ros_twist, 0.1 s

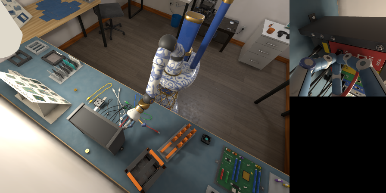R 714 -105 130, 82 -31 -48, 22 -61 76, 1, tips 0 -11 146, 5 2 145, -10 3 145. Base. Camera 916 93 953, -49 -18 -85, -45 89 7

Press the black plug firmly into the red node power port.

twist: {linear: {x: 0.002, y: 0.001, z: 0.006}, angular: {x: 0.00, y: 0.00, z: 0.00}}
gripper: {position: 0.007}
thumb: {thumb_x: 0.000, thumb_y: 0.000, thumb_z: 0.000}
index: {index_x: 0.000, index_y: 0.000, index_z: 0.000}
middle: {middle_x: 0.000, middle_y: 0.000, middle_z: 0.000}
cmd_vel: {linear: {x: 0.000, y: 0.000}, angular: {z: 0.00}}
